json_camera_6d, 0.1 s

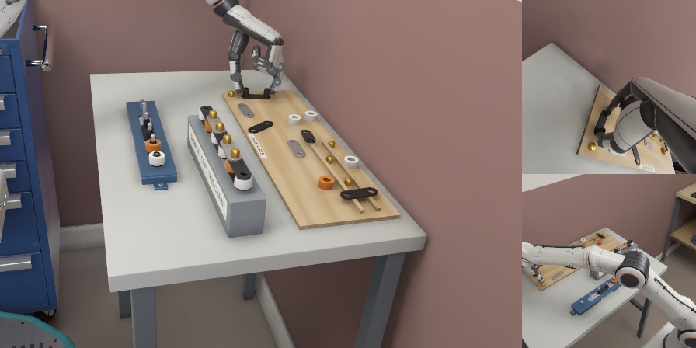R -11 -216 1354, -5 96 29, 99 1 13, 37, tips 21 26 177, 22 107 178, 9 61 95, -14 58 85, -30 58 76. Base. Camera 1392, 8 -86 -51
{"arm": {"position": [-0.011, -0.216, 1.354], "rotation": [-0.122, -0.292, 0.949, 0.991, 0.010, 0.131], "gripper": 0.037, "thumb": [0.021, 0.026, 0.177], "index": [0.022, 0.107, 0.178], "middle": [0.009, 0.061, 0.095], "ring": [-0.014, 0.058, 0.085], "little": [-0.030, 0.058, 0.076]}, "base": [0.000, 0.000, 0.000]}

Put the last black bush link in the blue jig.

{"arm": {"position": [-0.012, -0.221, 1.349], "rotation": [-0.135, -0.291, 0.947, 0.990, 0.004, 0.142], "gripper": 0.022, "thumb": [0.022, 0.037, 0.176], "index": [0.022, 0.097, 0.177], "middle": [0.009, 0.061, 0.092], "ring": [-0.015, 0.058, 0.081], "little": [-0.030, 0.059, 0.073]}, "base": [0.000, 0.000, 0.000]}
